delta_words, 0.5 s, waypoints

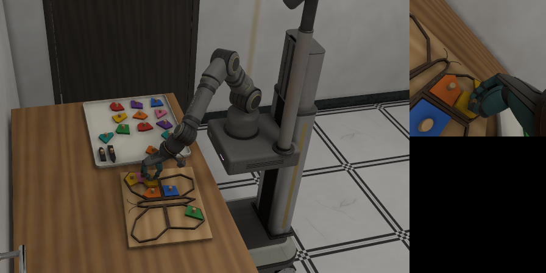R -107 1207 1409, -2 100 6, -100 -2 -5, 6, tips 12 28 104, 20 46 105, 6 47 105. Base. Camera 2053, 4 59 81, 100 -6 0

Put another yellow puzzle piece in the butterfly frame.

R right 2 down 10 away 1 close 6t500503499i500497499m500498499 B500500500
